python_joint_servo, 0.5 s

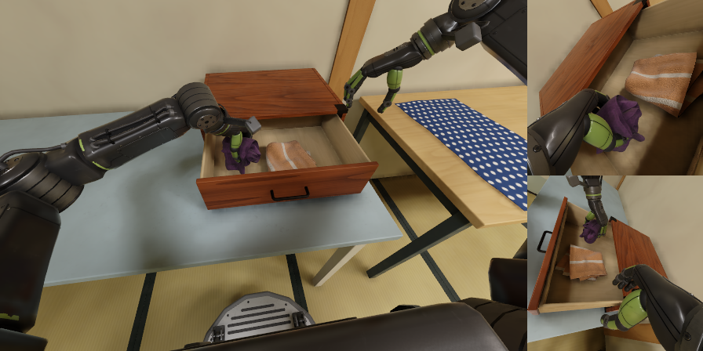R joints 111 61 -92 75 121 -81 -42, 514 -336 216, -1 0 -100, 51 86 0, 62, tips 15 8 124, 21 85 126, 4 85 125, -12 86 121, -27 84 111. L joints 82 24 -75 99 59 -76 43, 520 -5 89, 0 0 -100, -86 51 0, 37, tips 20 -20 125, 21 -72 125, 4 -72 125, -13 -72 122, -27 -74 109. Torso joints 259. Base. Head -8 49. Camera 100 -13 464, 65 -9 -76, -14 -99 0
right.servo_j([1.940, 1.061, -1.608, 1.311, 2.120, -1.421, -0.733])
right.gripper.move(0.062)
right.move_thumb(0.015, 0.008, 0.124)
right.move_index(0.021, 0.085, 0.126)
right.move_middle(0.004, 0.085, 0.125)
right.move_ring(-0.012, 0.086, 0.121)
right.move_little(-0.027, 0.084, 0.111)
left.servo_j([1.432, 0.419, -1.301, 1.732, 1.038, -1.323, 0.755])
left.gripper.move(0.037)
left.move_thumb(0.020, -0.020, 0.125)
left.move_index(0.021, -0.072, 0.125)
left.move_middle(0.004, -0.072, 0.125)
left.move_ring(-0.013, -0.072, 0.122)
left.move_little(-0.027, -0.074, 0.109)
torso.move(0.259)
base.move(0.000, 0.000, 0.000)
head.move(-0.140, 0.856)

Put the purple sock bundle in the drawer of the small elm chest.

right.servo_j([1.941, 1.059, -1.609, 1.310, 2.118, -1.421, -0.733])
right.move_little(-0.027, 0.088, 0.109)
left.servo_j([1.337, 0.507, -1.335, 1.887, 0.942, -1.299, 0.832])
left.gripper.move(0.035)
left.move_thumb(0.020, -0.021, 0.124)
left.move_middle(0.004, -0.071, 0.125)
